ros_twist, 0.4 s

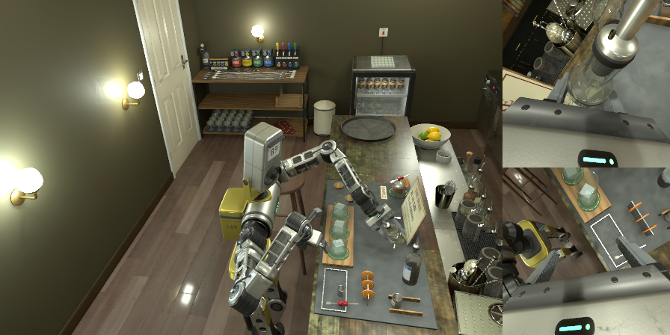R 276 -232 222, 18 46 -87, 93 -36 0, 110. L 598 -32 119, 69 -35 -63, -72 -40 -57, 55. Base. Camera 361 -1300 1249, -22 82 -54, 98 20 -8

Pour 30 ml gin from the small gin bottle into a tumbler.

right_twist: {linear: {x: 0.000, y: 0.000, z: 0.000}, angular: {x: 0.00, y: 0.00, z: 0.00}}
right_gripper: {position: 0.110}
left_twist: {linear: {x: -0.053, y: 0.034, z: -0.005}, angular: {x: 0.51, y: -0.26, z: -0.40}}
left_gripper: {position: 0.045}
cmd_vel: {linear: {x: 0.000, y: 0.000}, angular: {z: 0.000}}
